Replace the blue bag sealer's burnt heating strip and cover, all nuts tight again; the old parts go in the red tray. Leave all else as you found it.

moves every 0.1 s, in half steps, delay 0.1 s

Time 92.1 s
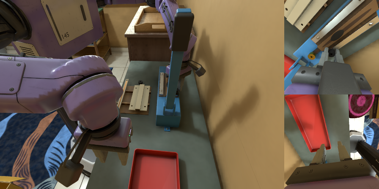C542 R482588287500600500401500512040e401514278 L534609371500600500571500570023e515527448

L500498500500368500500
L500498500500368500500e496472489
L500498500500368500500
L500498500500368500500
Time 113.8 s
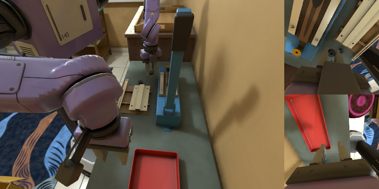C542 R482588287500600500401500512040e401514278 L507617411500600500400500490024e510498464

L495574507e522554478
L497556504
L500540500
L500522500
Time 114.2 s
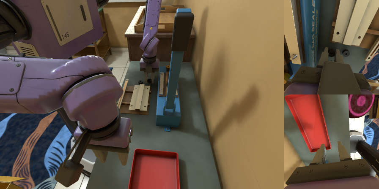C542 R482588287500600500401500512040e401514278 L506629413500600500401500512024e513506461

hold
hold
hold
hold
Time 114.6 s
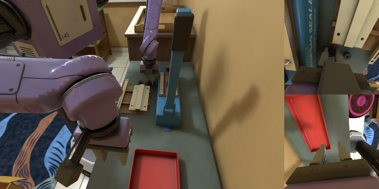C542 R482588287500600500401500512040e401514278 L506631413500600500401500512024e513507460

L500500500
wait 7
L500500500500500500511
hold
hold
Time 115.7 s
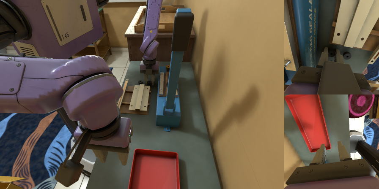C542 R482588287500600500401500512040e401514278 L506631413500600500401500511035e513507460

hold
L500494500
L500468500
L502438499500508500500
L503416494500536500500e481454543
